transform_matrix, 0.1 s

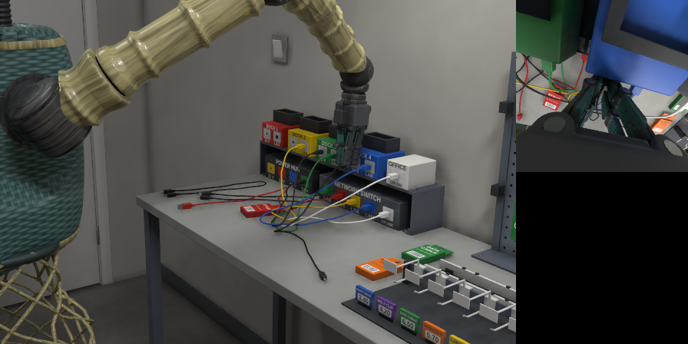R 832 -259 959, -8 0 -100, -2 -100 0, 11. Base. Camera -365 -1544 1413, 56 79 -27, 82 -58 0
matrix: 0.997 -0.017 -0.081 0.832 -0.017 -1.000 0.001 -0.259 -0.081 0.000 -0.997 0.959; gripper: 0.011
base: 0.000 0.000 0.000

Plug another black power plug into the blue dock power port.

matrix: 0.997 -0.017 -0.070 0.834 -0.016 -1.000 0.003 -0.259 -0.070 -0.002 -0.998 0.958; gripper: 0.028
base: 0.000 0.000 0.001
